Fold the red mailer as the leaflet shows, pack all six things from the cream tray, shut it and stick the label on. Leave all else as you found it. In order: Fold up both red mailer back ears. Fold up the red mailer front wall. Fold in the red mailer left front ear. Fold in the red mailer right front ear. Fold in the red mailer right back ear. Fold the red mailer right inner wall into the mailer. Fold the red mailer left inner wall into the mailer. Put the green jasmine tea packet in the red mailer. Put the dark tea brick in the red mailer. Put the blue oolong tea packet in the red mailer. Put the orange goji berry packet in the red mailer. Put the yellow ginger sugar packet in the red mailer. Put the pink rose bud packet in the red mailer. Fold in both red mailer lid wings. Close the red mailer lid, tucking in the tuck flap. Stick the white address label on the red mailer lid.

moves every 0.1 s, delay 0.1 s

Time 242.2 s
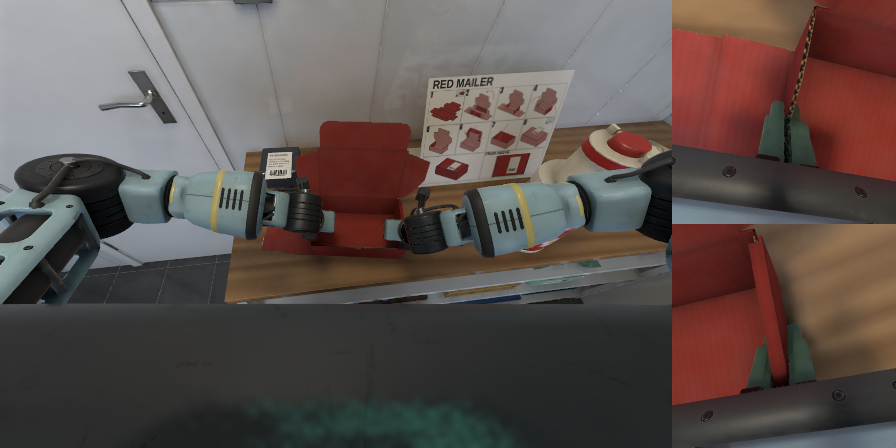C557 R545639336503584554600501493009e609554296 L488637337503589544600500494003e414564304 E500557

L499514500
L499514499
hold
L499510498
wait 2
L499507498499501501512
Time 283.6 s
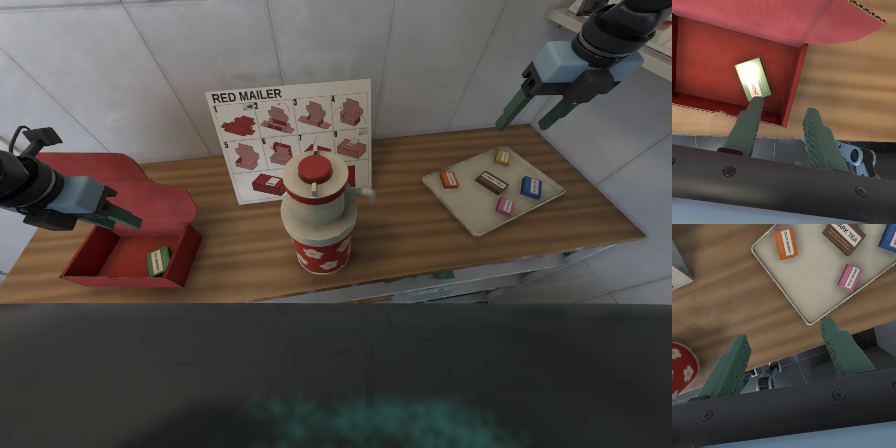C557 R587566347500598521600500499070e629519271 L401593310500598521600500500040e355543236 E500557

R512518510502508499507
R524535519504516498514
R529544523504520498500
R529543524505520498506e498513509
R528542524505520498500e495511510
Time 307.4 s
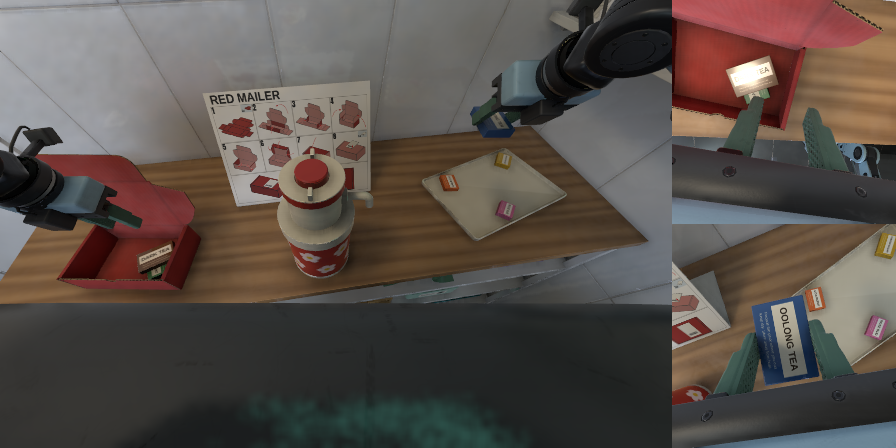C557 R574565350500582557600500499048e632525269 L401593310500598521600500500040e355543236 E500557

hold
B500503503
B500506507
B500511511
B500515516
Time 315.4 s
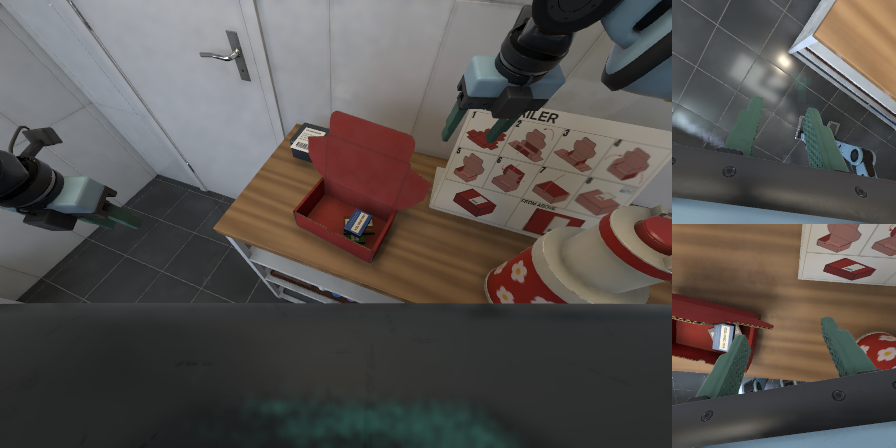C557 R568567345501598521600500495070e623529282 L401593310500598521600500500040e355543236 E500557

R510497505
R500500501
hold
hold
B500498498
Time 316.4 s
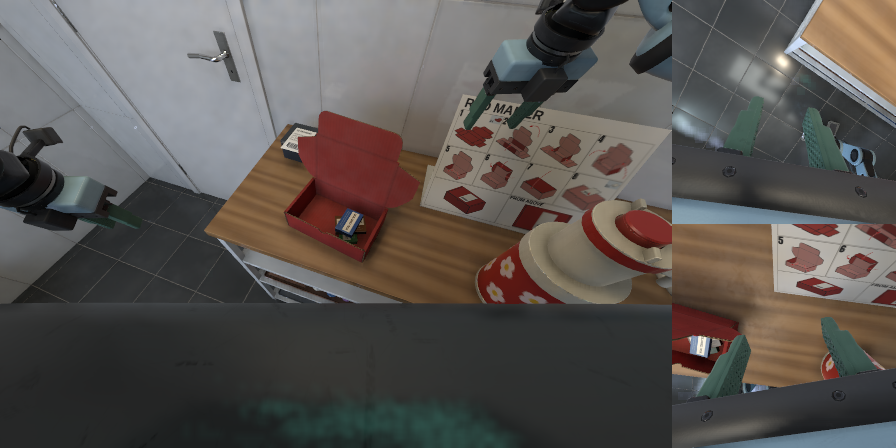C557 R573566347501598521600499499070e626529280 L401593310501598521600500500040e357543238 E500557

B499473472
B498471469
B498468466
B498466463
B498464462
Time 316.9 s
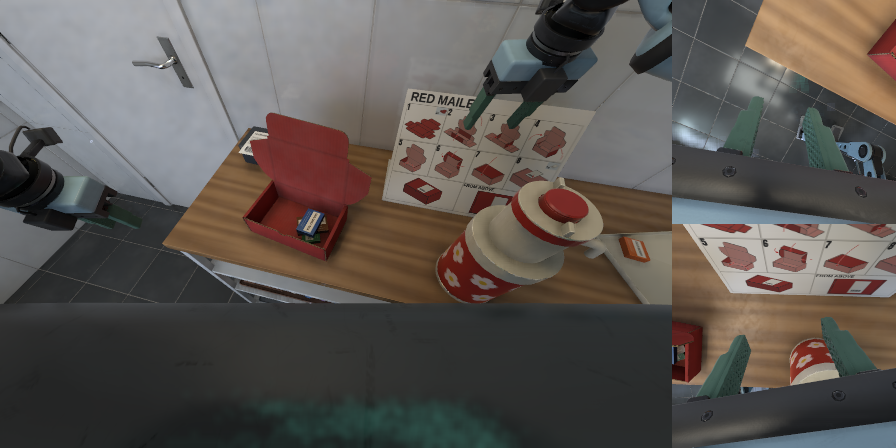C557 R573566347501598521600500499070e624529281 L401594310501598521600500500040e355543236 E500557

B497463460
B497462460
B497462459
B497463460
B497463461
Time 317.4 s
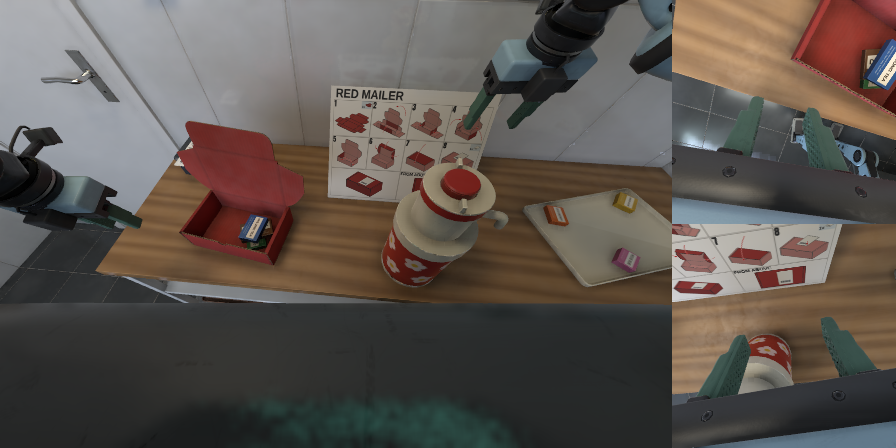C557 R573566347500598521600500499070e624529281 L401593310500598521600500500040e355543236 E500557

B498464462
B498467464
B498470467
B498471470
B499475473
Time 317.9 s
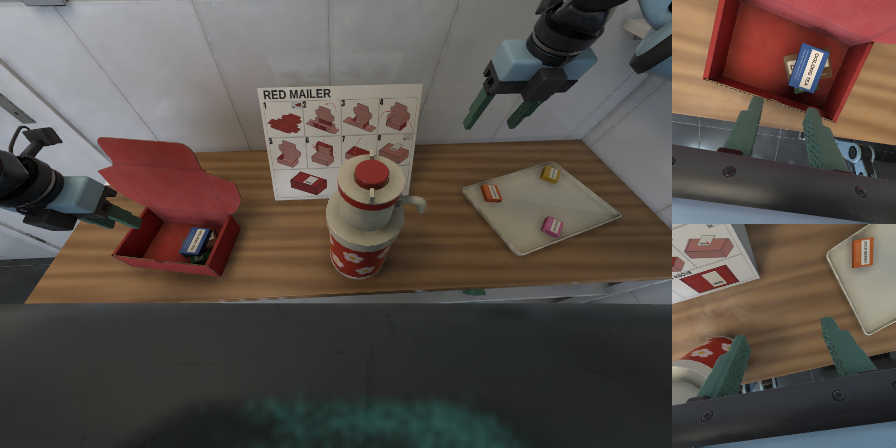C557 R573566347500598521600500499070e624529281 L401593310500598521600500500040e355543236 E500557

B499478476
B499482481
B499486486
B500491490
B500495494
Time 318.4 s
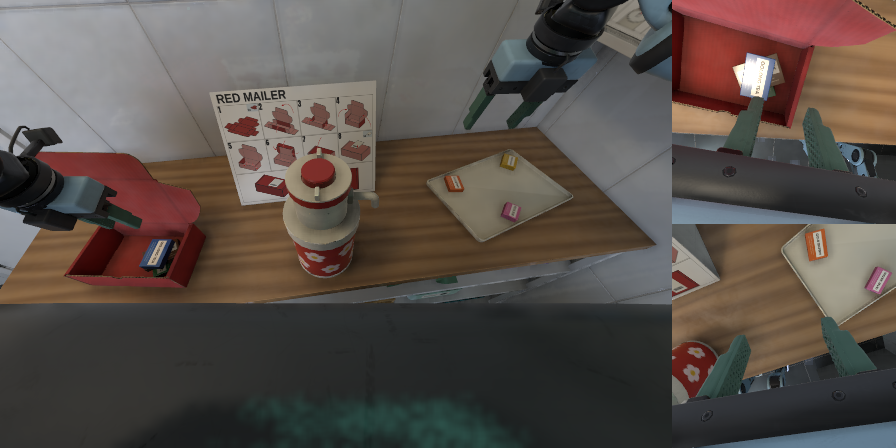C557 R573566347500598521600500500070e624529281 L401593310500598521600500500040e355543236 E500557

hold
hold
hold
hold
hold
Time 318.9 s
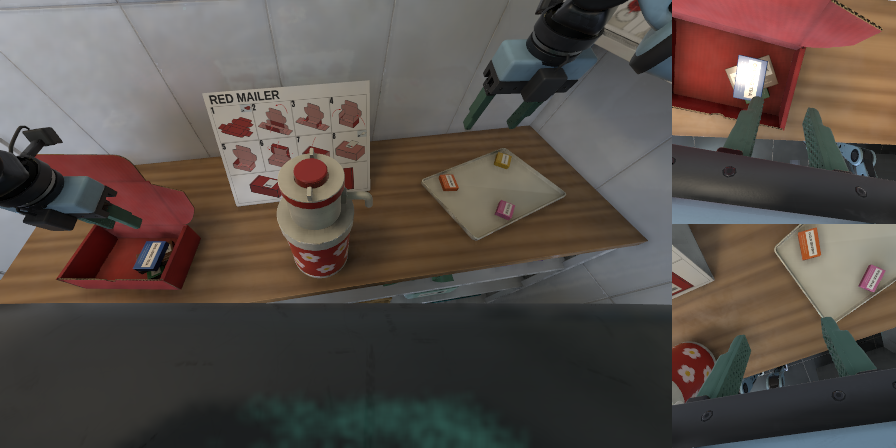C557 R573566347501598521600500499070e624529281 L401593310500598521600500500040e355543236 E500557

R508522511
R515543521
R519554525500499500500
R519551525
R519552525500499500500e496519506
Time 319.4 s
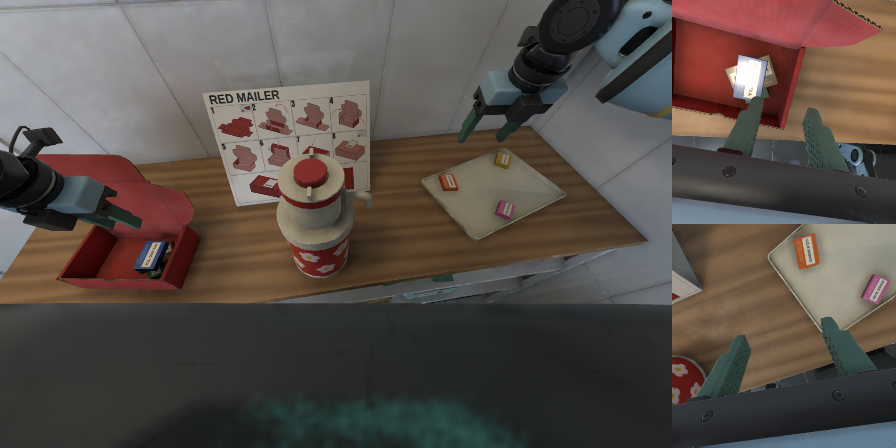C557 R578580354500598521600500500070e624536283 L401593310500598521600500500040e355543236 E500557

R518552525e493518508
R518551525e491520509
R518551525e489522510
R518552525501499500500e485524512
R517548524e483523512
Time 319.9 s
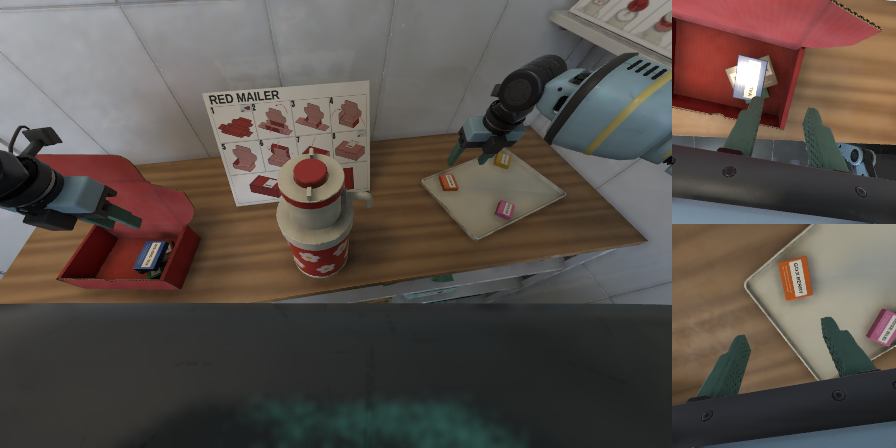C557 R589611369500598520600500501070e618549289 L401593310500598521600500500040e355543236 E500557

R511530516
R504511505
hold
R500499500500500500500
R500500500
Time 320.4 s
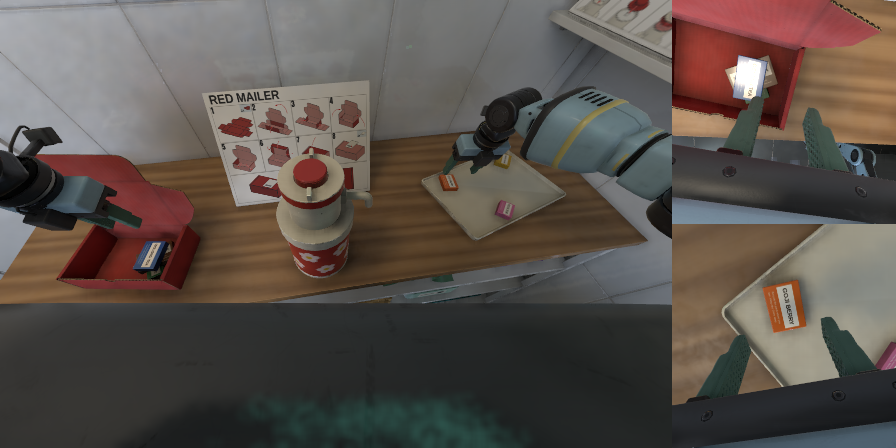C557 R593622374500598521600500501070e615553291 L401593310500598521600500500040e355543236 E500557

hold
R500503501
R501514508
R502527514
R501531513
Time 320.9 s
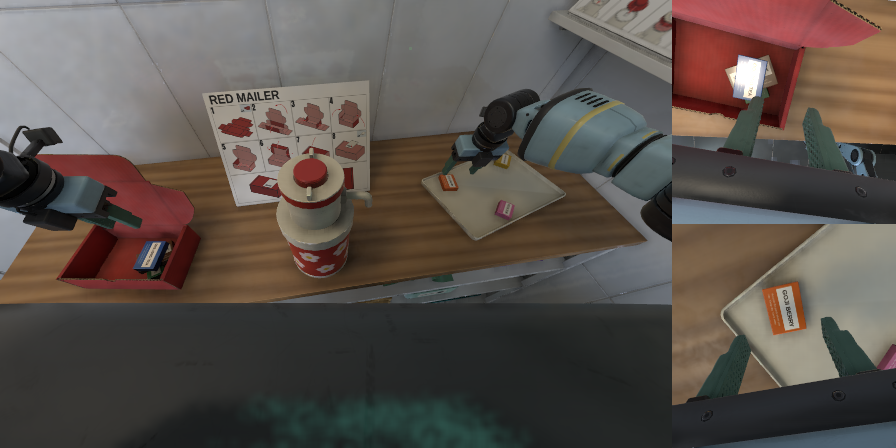C557 R593626377500598521600500501070e611557294 L401593310500598521600500500040e355543236 E500557

R501526508
R500522503
R500520500
R500512500
hold
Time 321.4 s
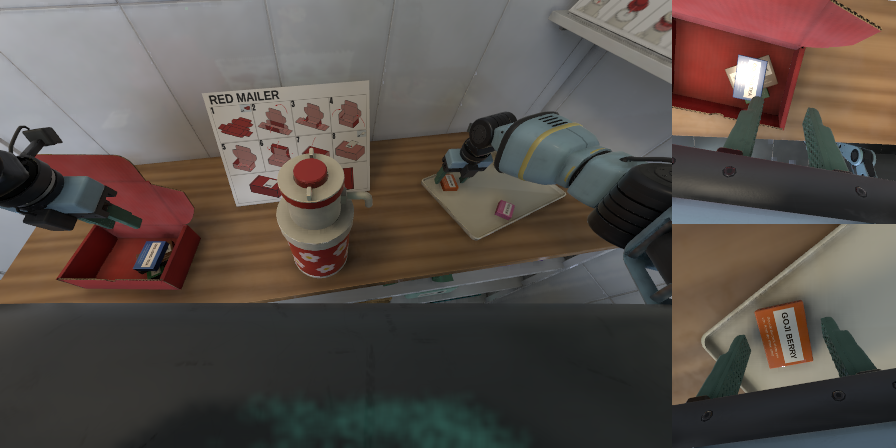C557 R593638379500598521600500501070e605562295 L401593310500598521600500500040e355543236 E500557

hold
R500500500500500500468
hold
hold
hold
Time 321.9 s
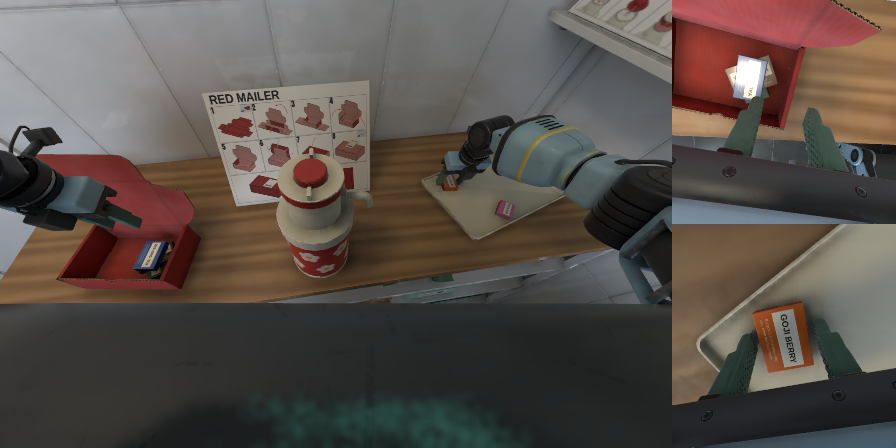C557 R593639379500598521600500501049e605563295 L401593310500598521600500500040e355543236 E500557

hold
hold
R500500500500500500492
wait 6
R499500500
hold
hold
hold
R500483500
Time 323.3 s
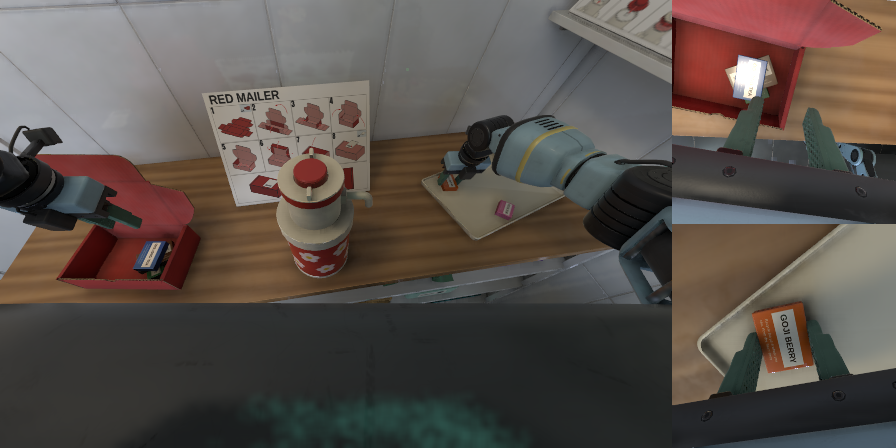C557 R593639379500598521600500501044e605563295 L401593310500598521600500500040e355543236 E500557

R500465500e512479498
R501452499e514473497
R500451496e514474495
R498450489
R497452481
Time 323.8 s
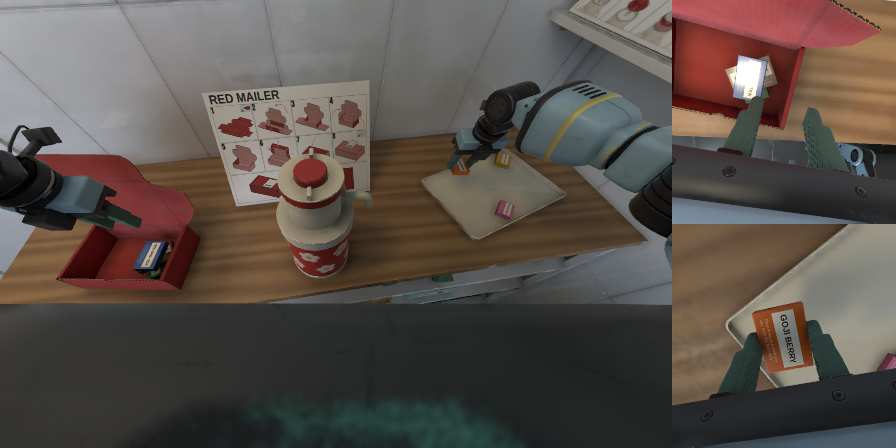C557 R593618378500598521600500501044e611553294 L401593310500598521600500500040e355543236 E500557

R496451475500501500500
R495451471
R495452470e519478482
R495451470e516478483
R495451470499501501500e514480483
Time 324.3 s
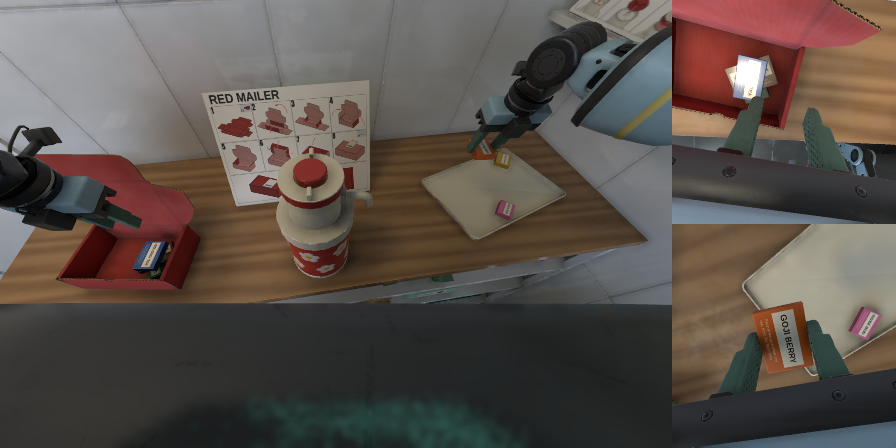C557 R590589362500598522600500501044e625539282 L401593310501598521600500500040e355543236 E500557

R495453470e512481484
R495452471499501500500
R495454472
R497470483
R499490494
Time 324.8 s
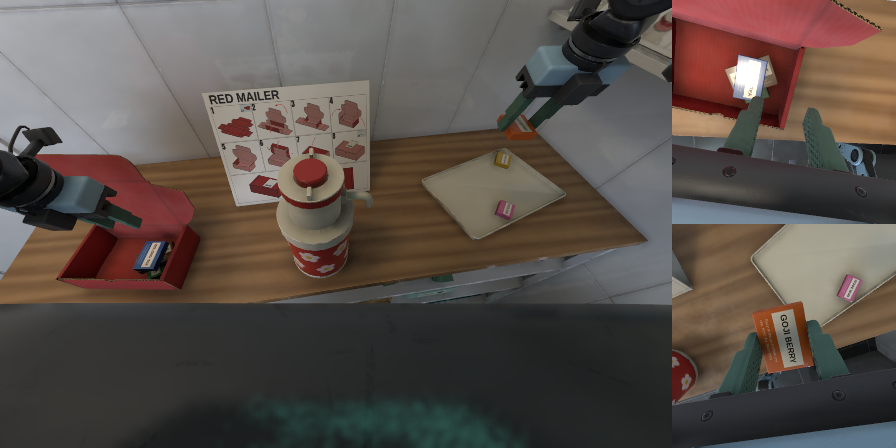C557 R588567349500598521600500500044e629531276 L401593310500598521600500500040e355543236 E500557

hold
hold
hold
B500503502
B500506506
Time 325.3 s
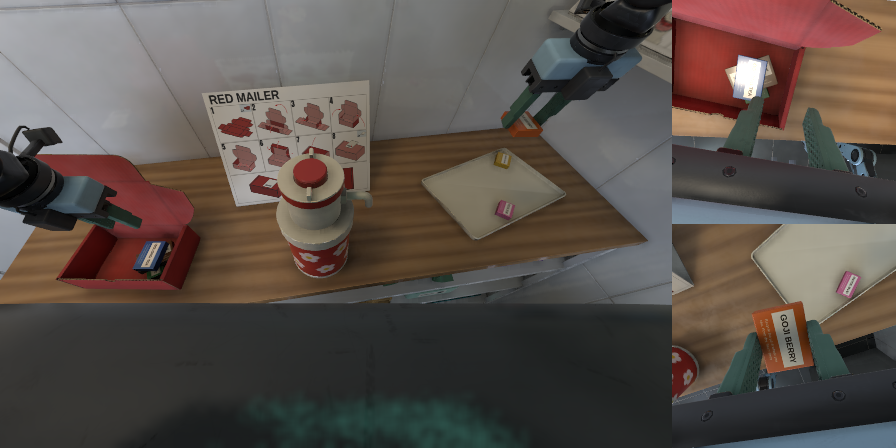C557 R588566348500598521600500500044e629530275 L401593310500598521600500500040e355543236 E500557

B500511511
B500515516
B500519520
B500523523
B500526526
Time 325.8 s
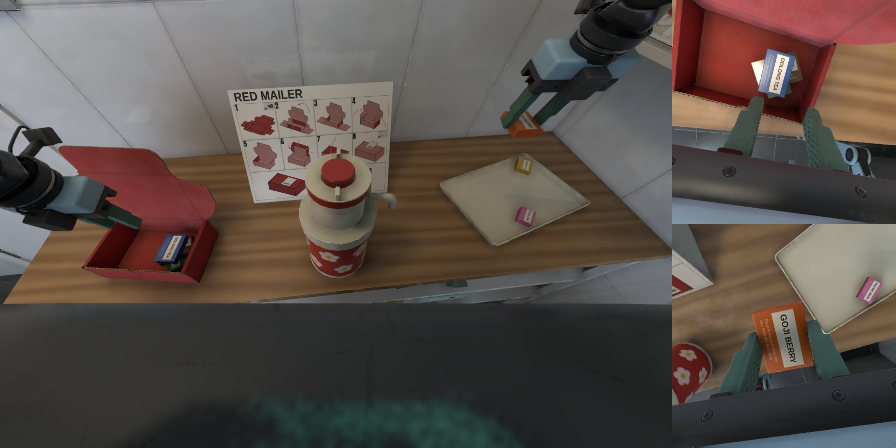C557 R588566348500598520600500500044e631531274 L401593310500598521600500500040e356543237 E500557

B500529529
B499532533
B499534535
B499536537
B499537538
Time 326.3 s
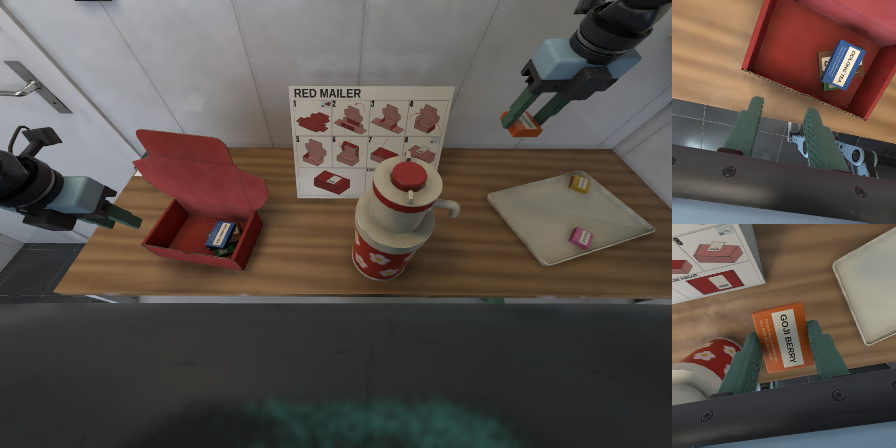C557 R588566348500598520600500500044e632531273 L401593310500598521600500500040e357543238 E500557

B499538539
B499538539
R500500499 B499538539
B499537538
B500536536
